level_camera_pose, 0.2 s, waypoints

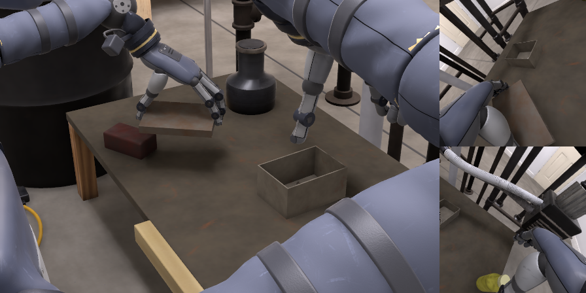R 129 375 711, 0 100 0, 88 0 47, 96, tips 15 -12 123, 21 106 124, 4 106 125, -13 107 122, -28 104 102. L -81 594 1141, -1 100 0, -99 -1 11, 96, tips 15 22 118, 21 -115 119, 4 -114 120, -13 -115 117, -28 -107 100. Camera 683, -1 50 87, 100 2 0
R532594428500600500588500547096t500500500i500500500m500500500r500500500l500500500 L480648535499600500401499511096t500500500i500500500m500500500r500500500l500500500

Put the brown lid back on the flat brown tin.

L491647529500600500400500495096t499478506i500517506m500507502r500505502
